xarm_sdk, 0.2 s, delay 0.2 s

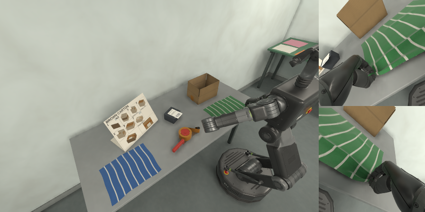R 286 -165 815, 2 0 -100, 100 0 2, 0, tips 14 46 121, 18 58 125, 3 55 124, -12 52 122, -28 54 109. L 278 161 815, 2 0 -100, -100 0 -2, 0, tips 16 -44 122, 16 -58 125, 3 -54 124, -12 -51 122, -28 -53 109. Base. Camera -254 1032 1876, 67 -33 -67, -50 -86 -8
right.set_servo_cartesian([285.7, -164.8, 814.8, 178.7, 0.1, 90.2])
right.set_gripper_position(0)
right.move_thumb(14.4, 46.4, 120.8)
right.move_index(18.4, 57.9, 125.2)
right.move_middle(3.3, 54.5, 123.9)
right.move_ring(-12.2, 52.1, 122.0)
right.move_little(-27.9, 53.7, 109.2)
left.set_servo_cartesian([278.1, 161.2, 814.9, -178.9, -0.1, -89.7])
left.set_gripper_position(0)
left.move_thumb(15.6, -43.8, 121.8)
left.move_index(16.5, -57.5, 125.3)
left.move_middle(3.3, -54.1, 124.2)
left.move_ring(-12.5, -50.8, 121.8)
left.move_little(-27.8, -52.7, 109.2)
base.move(0.0, 0.0, 0.0)

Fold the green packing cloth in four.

right.set_servo_cartesian([285.7, -165.4, 814.1, 178.7, 0.2, 90.2])
right.move_thumb(19.1, 70.2, 107.8)
right.move_index(19.4, 37.9, 117.3)
right.move_middle(4.1, 47.9, 120.9)
right.move_ring(-12.1, 50.9, 122.0)
right.move_little(-27.8, 53.3, 109.2)
left.set_servo_cartesian([277.6, 163.2, 813.6, -178.9, 0.5, -89.7])
left.move_thumb(19.7, -70.1, 107.7)
left.move_index(19.5, -36.5, 116.4)
left.move_middle(4.4, -47.2, 120.2)
left.move_ring(-12.5, -50.6, 121.8)
left.move_little(-27.8, -51.6, 109.2)
base.move(0.0, -0.1, 0.0)
